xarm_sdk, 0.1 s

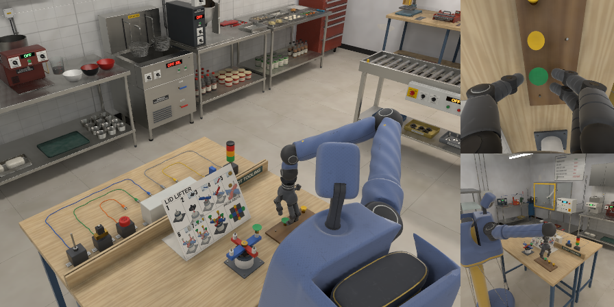R 622 -337 67, 0 -1 -100, -100 -5 0, 51, tips 0 -38 177, 15 36 178, -15 37 178. Base. Camera -508 672 1372, 72 -44 -53, -53 -85 -1
arm.set_servo_cartesian([622.4, -337.0, 67.3, 180.0, -0.3, -87.3])
arm.set_gripper_position(287)
arm.move_thumb(0.0, -37.6, 176.8)
arm.move_index(15.2, 36.3, 177.9)
arm.move_middle(-15.2, 36.6, 178.0)
base.move(0.0, 0.0, 0.0)

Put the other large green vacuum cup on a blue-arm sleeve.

arm.set_servo_cartesian([622.7, -335.9, 48.7, 180.1, -0.3, -87.3])
arm.set_gripper_position(245)
arm.move_thumb(0.0, -32.6, 176.8)
arm.move_index(15.2, 31.3, 177.9)
arm.move_middle(-15.2, 31.6, 178.0)
base.move(0.0, 0.1, 0.0)
